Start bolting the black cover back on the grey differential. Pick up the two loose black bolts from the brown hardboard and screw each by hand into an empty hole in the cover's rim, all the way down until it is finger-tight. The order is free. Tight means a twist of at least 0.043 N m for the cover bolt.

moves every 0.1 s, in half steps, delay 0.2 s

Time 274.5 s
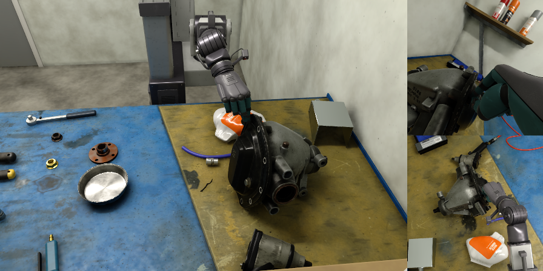C544 R529641417525593474524468408000t513551616i517554620m506533572r492528566l483531557e508612478

R503500503527506507500r500501498
R503500503528506505500r500501498
R503500503528504505500i503480491
R501500504526504505500t504490506i499504501m499503515r499503513l499501515
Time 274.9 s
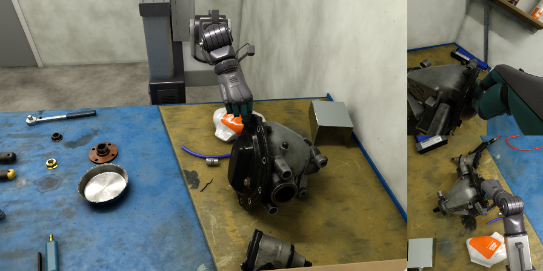C544 R530641417521597492521487403000t511551616i518553620m507534572r492529565l483531556e511605471

R501500504516502504500t505493506
Rt506497502i500494498m500501513r499502509l499501511
R503502506501500501500m500500507r500500499l500501501
Rt504503498m501499504r500499496l501500498
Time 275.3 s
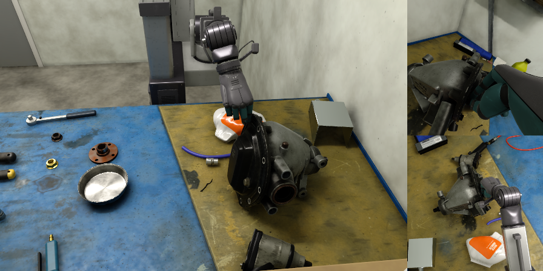C544 R529641417519598503519499402000t512544621i517557621m506535578r491532577l482531569e512602466

Rr500499496l501500497
Ri501493498m500500502
R503500503t503499500i501497499m500501503r500499499l501500501
R501498501t502492501i499504501r500500502l500501502
Rt502487502i498510502m500500508r500501503
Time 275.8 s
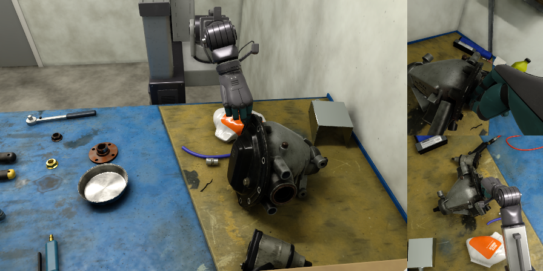C544 R529641417518598503519499402000t513543620i517556621m506534577r491531574l482531566e512602466

R501500504t502486502i498511502m500501507r500501503l500501502
R501500504493498499500t503488501i499507501m500501506l500501502
R501500504486498497500t503492500i500502500l500500503
R502500507474496495500t500499500
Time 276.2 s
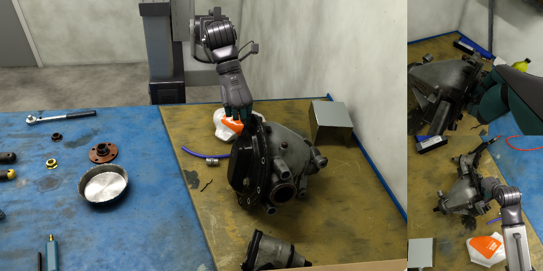C544 R529642417519598503519499402005t514531622i515565623m506535585r491531577l482532568e511602466

R502500510465494494500t499502500
R500502511460494492500
R502502510460494492500
R500502508460494492500
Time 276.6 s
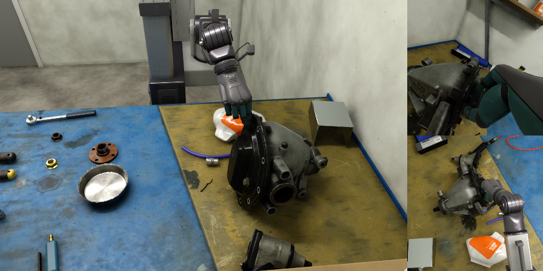C544 R529642417522596484522479405008t515528622i515566622m506536587r491531578l482532570e509609476

R503502508460494492500
R503504508462494494500
R503504508465496494500
R501504504479498496500
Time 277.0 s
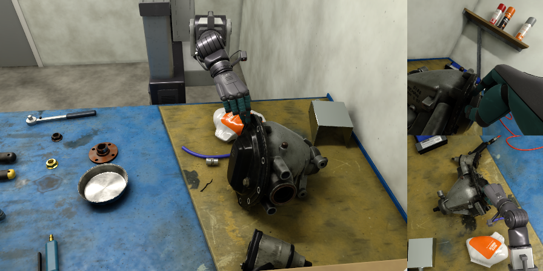C544 R529642418528587459525452416007t515529622i515566622m506536587r491531578l482532571e506620486

hold
R503498500
hold
hold
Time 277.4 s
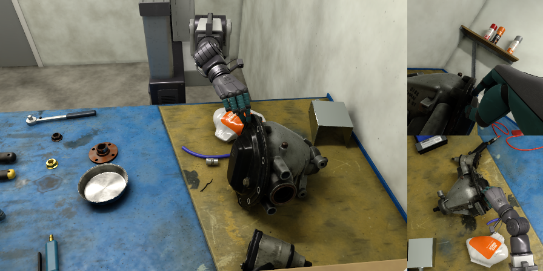C544 R529642418531580449525441423007t515529622i515566622m506536587r491531578l482532571e505625488

hold
R503498503501502499500
R503498503501504499500
R506498503501504499500
R506500503501502499500
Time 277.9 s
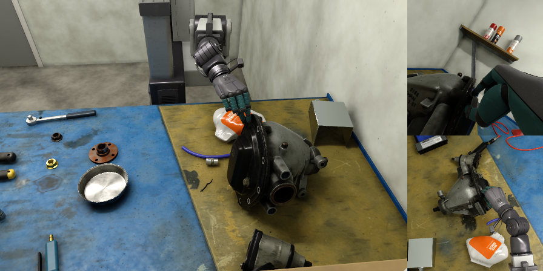C544 R529642418531580449523442422007t515529622i515566622m506536587r491531578l482532571e506624489

R504500501501502499500
hold
hold
R503498503
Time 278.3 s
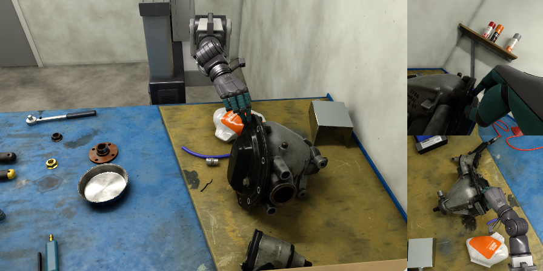C544 R530642419531580449521442421007t515529622i515566622m506536587r491531578l482532571e507624489

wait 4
R503500500
hold
hold
hold
Rt500504500i499501500
Rt500505500i500499500
Rt500505500
Rt500505500i500499500
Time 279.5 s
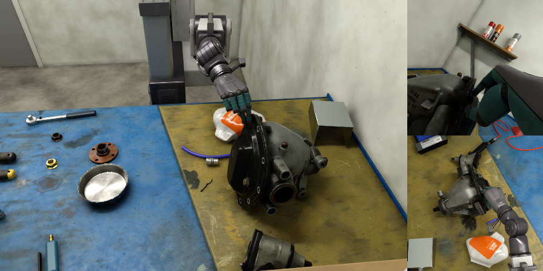C544 R530642418531580449521442421005t515531622i515566622m506536587r491531578l482532571e507624489

Rt500502500i500499500
Rt500499500
Ri500499500
Ri500498500
Ri500498500
Ri501496499
Ri501495499
Ri501497500
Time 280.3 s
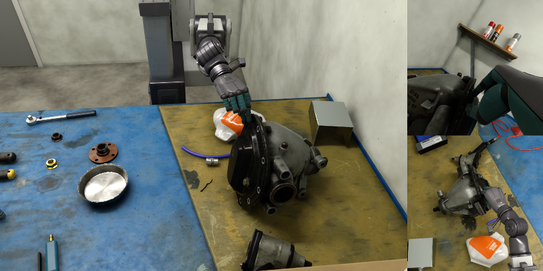C544 R530642418531580449521442421001t514532622i516561622m506536587r491531578l482532571e507624489

Ri499504501
Rt501505499
Rt501514496i500495499m500499497r500499496l501500497
Rt502518494i502487497m500498496l502499496
Rt502520493i502485496m500498496r500499496
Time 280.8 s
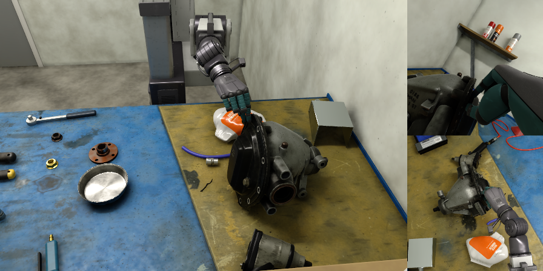C544 R530642418531581449521442421001t515533622i516563622m506536587r491531578l482532570e507624489

Rt503521492i502486496m500498496r500499496l502499496
Rt503522491i502485495m500498496r500499496l501499496
Rt503524489i503483494m500499496r500499496l501499496
Rm500499496r500499496l501499496
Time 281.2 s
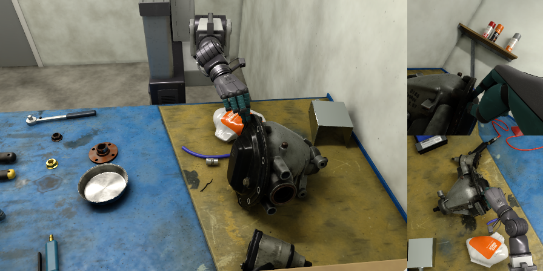C544 R530642419531581449521442421000t515536622i516559622m506534582r492530574l483531565e507624489

Rm500499496r500499496l501500497
R503498500507502501500m500499496r500499496
R504496499517504502500m501499496r500499496l500501498
R504496499523504505500m501499496r500499496
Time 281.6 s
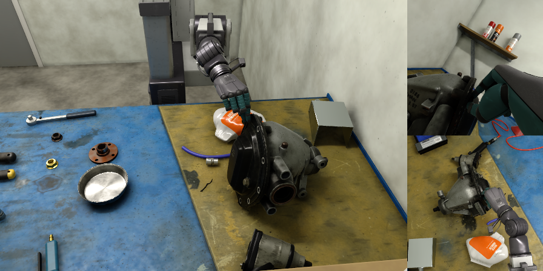C544 R530642419531581450521443421000t515536622i516559622m506532577r492529569l484530560e507624489

R503496497526504505500
R503494497526506505500m500500497r500500497l500501499
R503494497526506505500
R503496497526506505500
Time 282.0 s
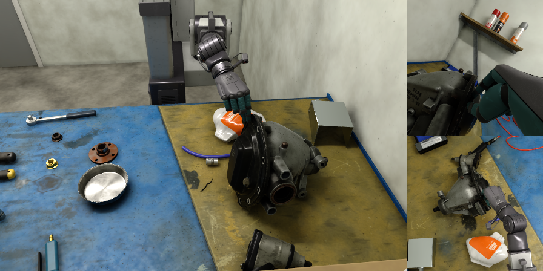C544 R530642418527589463520457412000t514537622i516559622m507531573r492528566l483531558e509617484

R503496497527506504500t504523489m500501498r500501498
R503496497527506504500
R503496497526504505500
R503496497526504505500
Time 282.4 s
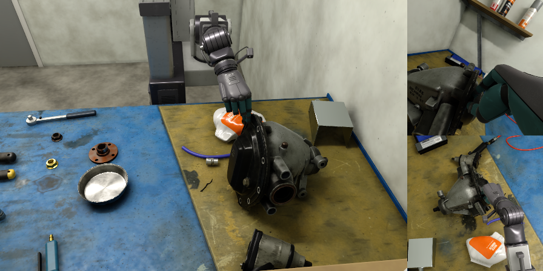C544 R530642418523595479517474405000t514537622i516559622m507532570r492528564l483531557e511610477

R503496497526504505500
R503496497521504504500
hold
hold
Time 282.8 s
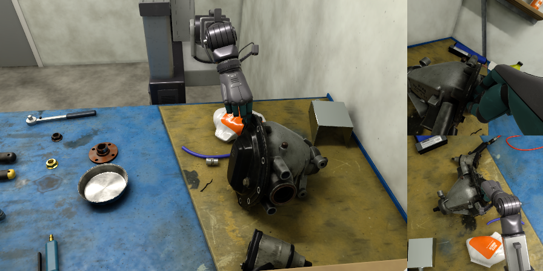C544 R530642418520598495514492401000t514536622i516559622m507533570r492529564l483531557e513604470

hold
Rt502512496i501492498
Rt500499500i500499500r500500501
Ri500501500r500500501
Rr500500499
Rt500500499i500501500r500500499
Ri500501500
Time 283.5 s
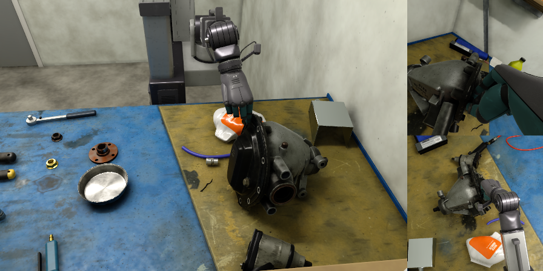C544 R530642418519598498514495401000t514533622i516560622m507533570r492529565l483531557e513603469

Rt501499499i500502500
Rt501499500i500502500
hold
Ri499500500
Rt500498500m500501507r500500503l500499504
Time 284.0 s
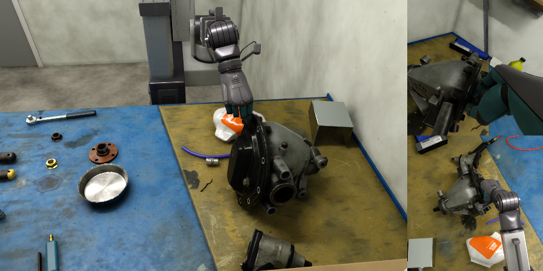C544 R530642418519598498514495401000t514532622i516562622m507533570r493529565l483531557e513603469

Rt500499500i499500500m500501506r499501507l500500504
Ri500501500m499502511r499501505l499500507
Rm499502506r499500503l500500504
Ri500501500m499503505r500501503l500500506
Rt501500500m500501503r500501503l500501505
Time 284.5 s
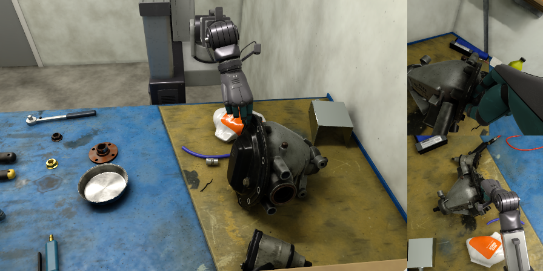C544 R530642418519598498514495401002t514531622i516562622m507534579r492530571l482531563e513603469

Rm500501503r500501503l500501505
Rr500501503
Rm500501502r500501503l500501502
Rm500500502l500501502
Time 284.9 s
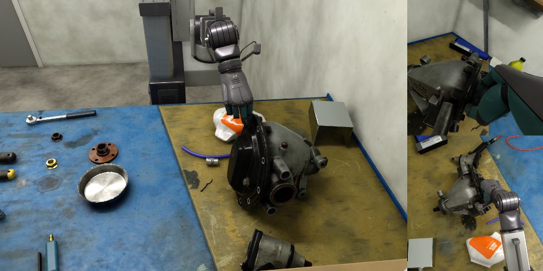C544 R530642418519598498514495401004t515531622i516563622m506536584r492531577l482532569e513603469

Rm500500503l500501502
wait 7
R499498501t500495500i499506501
R489496500
R472490498t500494500i500506501
R453484494t500493500i500506500
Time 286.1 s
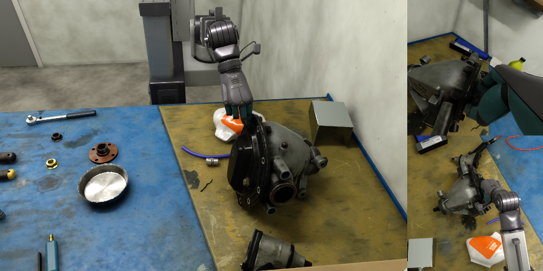C544 R529642418519598498514495401009t515528622i515568623m506536587r492532578l482532570e512603469

R442476491t500491500i500508500
R438468490t500490500i500510500
R442460491t500489500i500511500
R446456493t500488500i500511499
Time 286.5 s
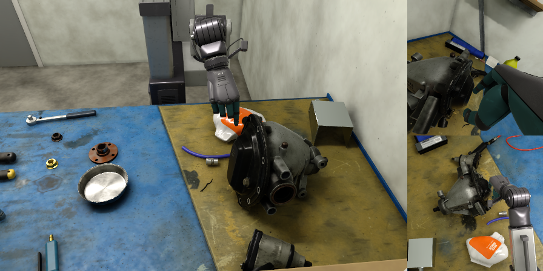C544 R517637416520598498514495401023t515519622i515576623m506536587r492532578l482532570e503599467

R453456494t500488500i500511499
R465460496t500488500i500511498
R479472499t500489500i500511498
R492486500t500489500i500510498
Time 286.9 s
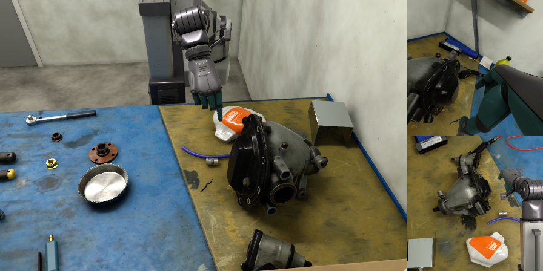C544 R507629414520598498514495401044t515504622i515590622m506536587r492532578l482532570e494592465

Rt500489500i500510497
hold
R501498501
hold
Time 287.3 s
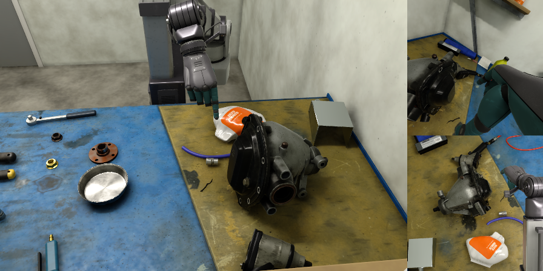C544 R506627414520598498514495401064t515491622i515603619m506536587r492532578l482532570e493590465

hold
hold
hold
hold
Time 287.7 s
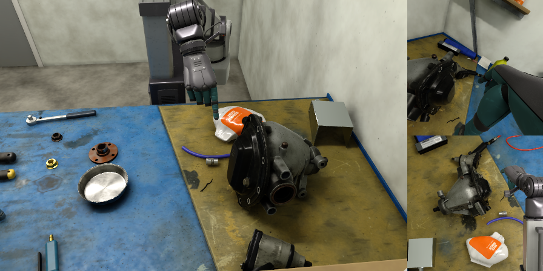C544 R506627414520598498514495401065t515490622i515604618m506536587r492532578l482532570e493590465

hold
hold
hold
hold
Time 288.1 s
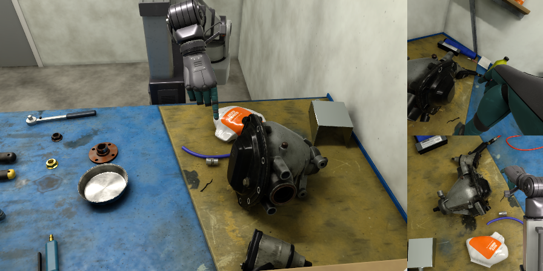C544 R506627414519598498514495401065t515490622i515604618m506536587r492532578l482532570e493590465

hold
hold
hold
hold
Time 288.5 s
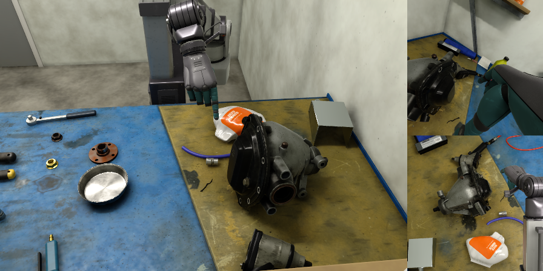C544 R506627414519598498514495401065t515490622i515604618m506536587r492532578l482532570e493590465

done
